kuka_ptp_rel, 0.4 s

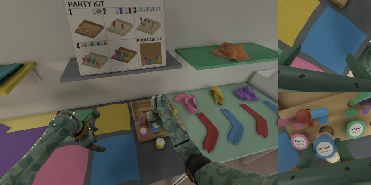R joints 24 1 -10 85 135 133 141, 458 -193 103, 0 0 -100, 0 -100 0, 50. L joints 26 28 -37 110 83 -112 13, 407 123 171, 11 -32 -94, -94 -35 1, 110. Torso joints 445. Base. Head -12 42. Camera 117 -18 709, 73 -16 -67, -21 -98 0

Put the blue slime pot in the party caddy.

R: PTP_REL {A1 0.07, A2 -1.90, A3 3.54, A4 -4.67, A5 1.43, A6 -7.00, A7 0.95}
R: GRIP(40.2)
L: PTP_REL {A1 0.06, A2 -0.06, A3 -0.04, A4 -0.07, A5 -0.01, A6 -0.04, A7 0.03}
